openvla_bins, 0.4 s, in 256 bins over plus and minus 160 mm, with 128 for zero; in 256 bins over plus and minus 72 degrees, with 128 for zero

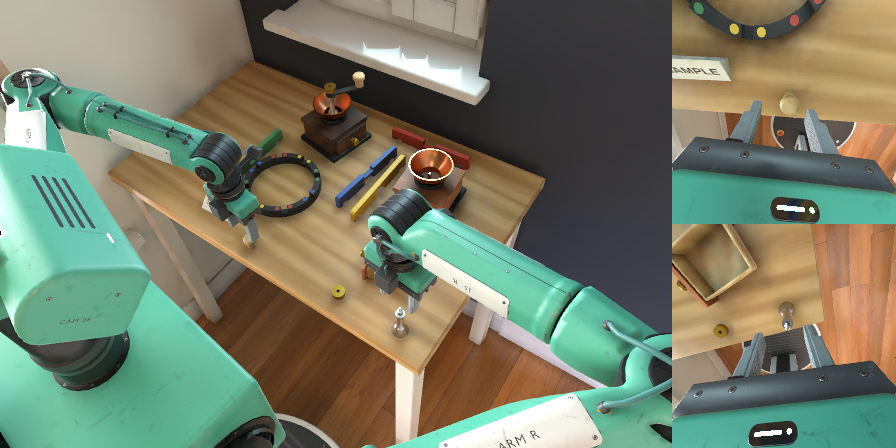R 109 124 895, 8 62 78, 73 49 -47, 49. L -195 9 1096, 9 61 79, 74 49 -46, 55. Base. Camera 908, -9 -61 -79

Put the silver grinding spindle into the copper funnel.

131 136 133 128 128 128 114 128 128 128 128 128 128 127 128 128 128
